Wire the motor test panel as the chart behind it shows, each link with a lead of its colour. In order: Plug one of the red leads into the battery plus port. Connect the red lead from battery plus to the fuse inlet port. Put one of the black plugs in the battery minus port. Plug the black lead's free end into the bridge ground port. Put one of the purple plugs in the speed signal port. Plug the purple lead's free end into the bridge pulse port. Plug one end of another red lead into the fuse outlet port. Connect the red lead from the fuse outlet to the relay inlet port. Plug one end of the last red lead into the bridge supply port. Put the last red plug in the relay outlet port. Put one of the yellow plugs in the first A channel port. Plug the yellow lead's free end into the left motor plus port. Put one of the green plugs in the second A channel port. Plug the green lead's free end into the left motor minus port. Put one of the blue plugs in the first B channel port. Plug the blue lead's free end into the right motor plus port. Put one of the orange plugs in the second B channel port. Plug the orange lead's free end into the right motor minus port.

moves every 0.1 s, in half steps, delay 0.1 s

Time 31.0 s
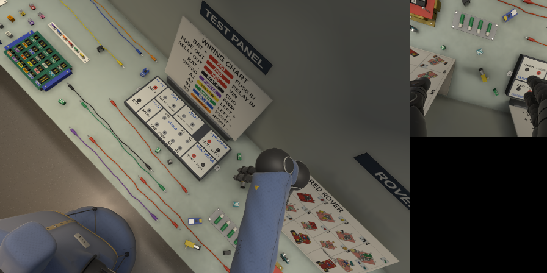C571 R589750283500600500415500553153t500408677i515590678m485590678e538671184

R496496499
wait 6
R498498500
hold
Rt500501500i500499500m500499500
R496502499t500509500i500491500m500491500
R496512499t500512500i500488500m500488500e505502497
R498512500t500511499i500489499m500489499e502502498
R496504499t500508499i500490499m500490499e502502498
Rt500507500i500489500m500489500
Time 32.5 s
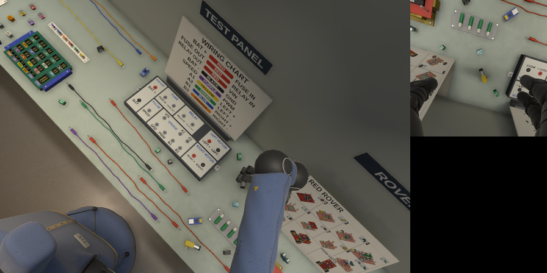C571 R589753284500600500415500553131t500422676i515576678m485576678e538671184

Rt500506500i500488500m500488500
Rt500506500i500488500m500488500
Rt500507500i500488500m500488500
Rt500508500i500488500m500488500
R496494499t500508500i500488500m500488500
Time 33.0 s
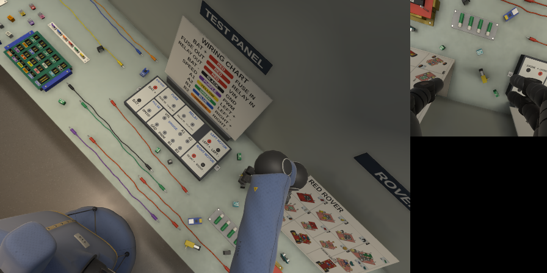C571 R589753283500600500415500553103t500432677i515558678m485558678e538671183

Rt500509500i500488499m500488499
Rt500509500i500488493m500488493
R496496499t500510500i500488488m500488488
Rt500510500i500487484m500487484
Rt500510498i500489488m500489488
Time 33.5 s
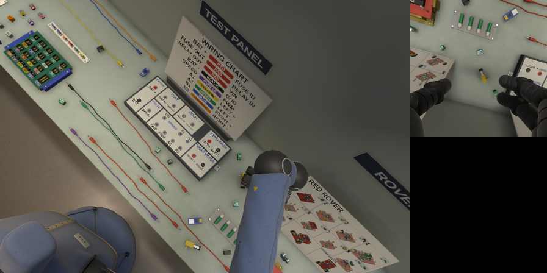C571 R589752283500600500415500553073t500445677i515539669m485539669e538671183

Rt500512491i500490493m500490493
Rt500512486i500491498m500491498
Rt500512485i500495500m500495500
R496494499t500511490i500496500m500496500
R496490499t500508495e506498501
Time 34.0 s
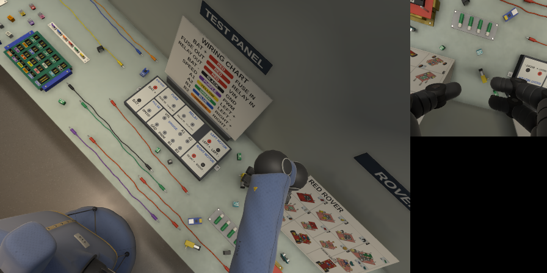C571 R589752283500600500415500553040t500464662i515526660m485526660e538671183

R496482499t500507498e508490500
R498476500t500505500e508482500
R498470500t500500501e506474501
R496464499t500502500e506470501
R496456499t500502500e504464501
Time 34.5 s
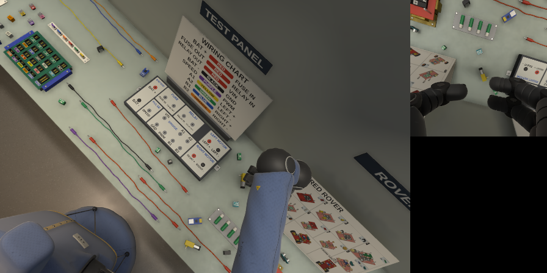C571 R589746283500600500415500553031t500471659i515525660m485525660e538665183

R496452499e502460502
R496446499e499458504
R496446499e499458504
R498450500e503460505
R498456500e506462503
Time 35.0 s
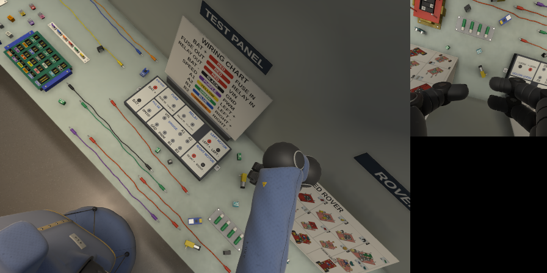C571 R589734283500600500415500553029t500474659i515525660m485525660e537655184

R498458500e506462501
R496458497e506462499
R496456497e506462501
R496456499e506464501
R496456501e506462503
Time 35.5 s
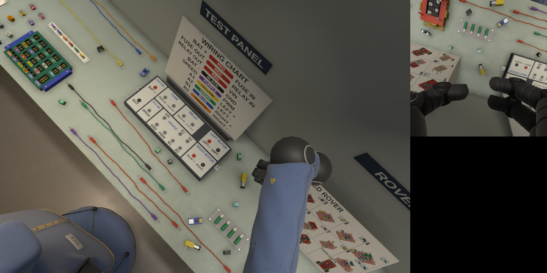C571 R589722283500600500415500553029t500474659i515525660m485525660e537642184

R496454499e504460503
R496454499e506460501
R496454499e506460501
R498456500e506460501
R498454500e506460503
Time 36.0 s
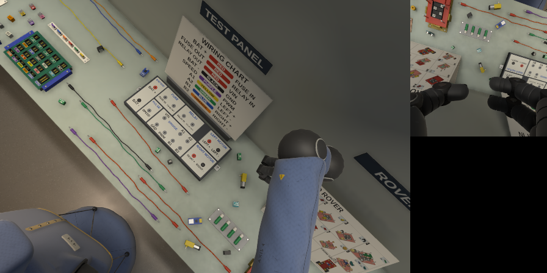C571 R589710283500600500415500553029t500474659i515525660m485525660e537630184

R496454499e506462501
R496456499e506462501
R496456499e506462501
R496454499e506460503
R496454499e506462501
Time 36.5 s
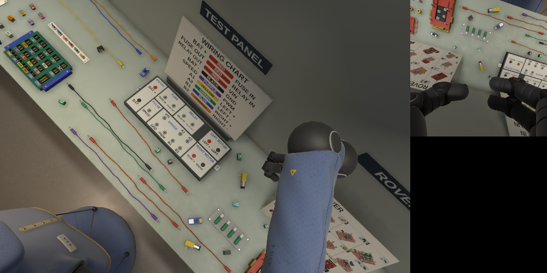C571 R589700284500600500415500553029t500474659i515525660m485525660e537621184

R496456499e506462501
R496454499e506462503
R496454499e506462503
R496458499e506462501
R496456499e506462501
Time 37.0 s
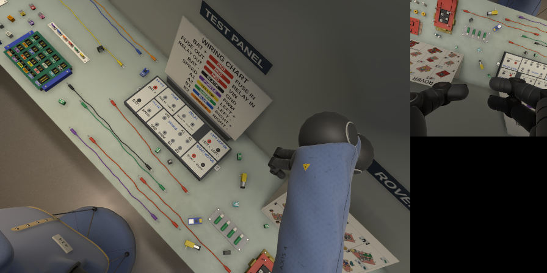C571 R589688284500600500415500553029t500474659i515525660m485525660e537610184

R496452497e504460503
R496452499e504460503
R496454499e506460503
R496456499e508462502
R496458499e508462502
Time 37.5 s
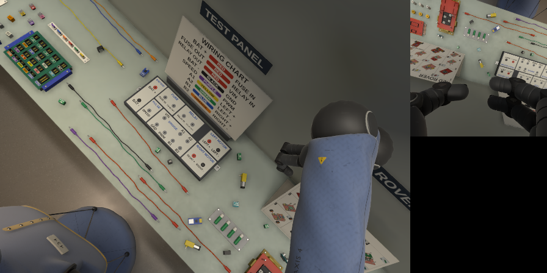C571 R589677283500600500415500553029t500474659i515525660m485525660e537598184

R496456499e506462503
R496454499e504462503
R496454499e504462503
R496458499e506464501
R496458499e508464502
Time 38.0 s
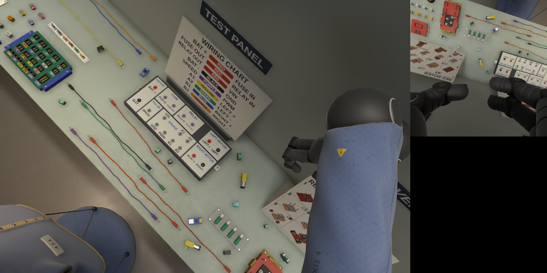C571 R589666283500600500415500553029t500474659i515525660m485525660e537587184

R496456499e506462501
R496456499e506462501
R496460499e508464500
R496466499e513468498
R496474499e510476500
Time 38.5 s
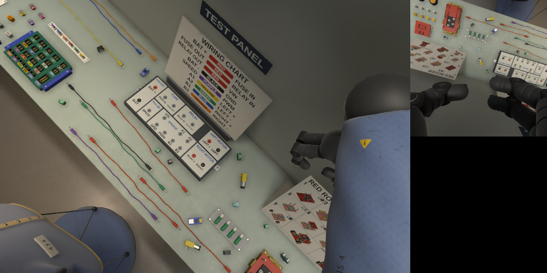C571 R589655283500600500415500553029t500474659i515525660m485525660e537576184

R496480499e508486502
R496486499e506494503
hold
hold
hold
B500502499
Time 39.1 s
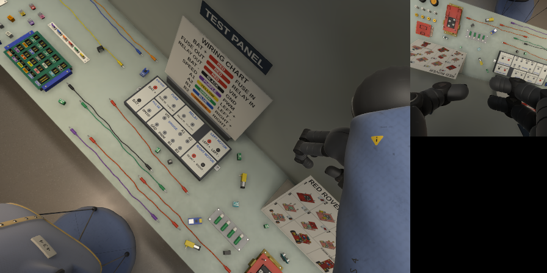C571 R589653283500600500415500553029t500474659i515525660m485525660e538572183

B499507497
B499514495
B499521493
B498527490
B498533487
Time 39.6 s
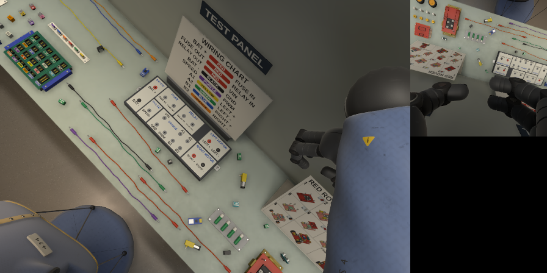C571 R585653283500600500416500554029t500474659i515525660m485525660e532571184

B498539485
B497545483
B497550482
B497554480
B497559478
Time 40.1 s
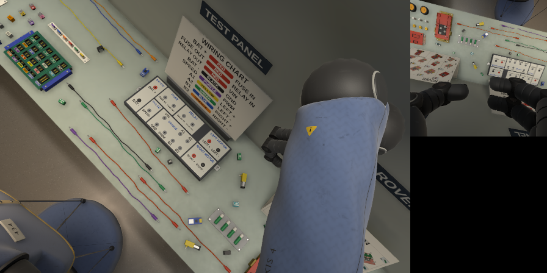C571 R568652283500600500420500560029t500474659i515525660m485525660e506571188

B496563476
B496566475
B496569475
B496571474
B496573473
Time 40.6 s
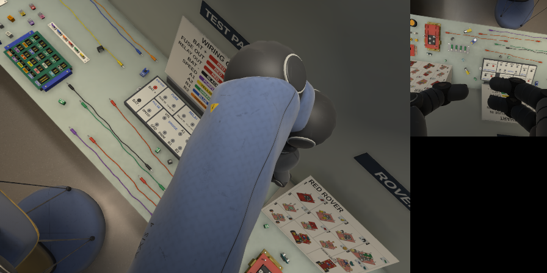C571 R545652285500600500425500566029t500474659i515525660m485525660e479571195

B497573472
B497574472
B496573473
B496572473
B496571473
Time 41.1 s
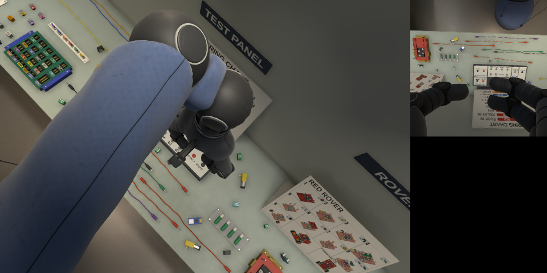C571 R518652290500600500432500573029t500474659i515525660m485525660e443572207

B496569474
B496566476
B497562477
B497558478
B497554480
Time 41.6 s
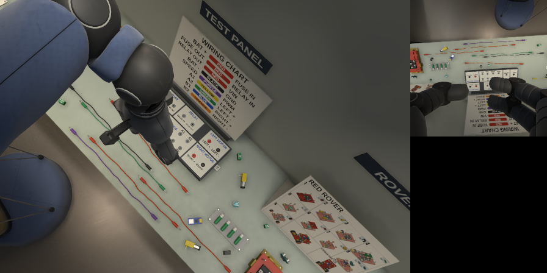C571 R493652297500600500439500579029t500474659i515525660m485525660e410572221

B497549482
B497544483
B498538485
B498533488
B498526491
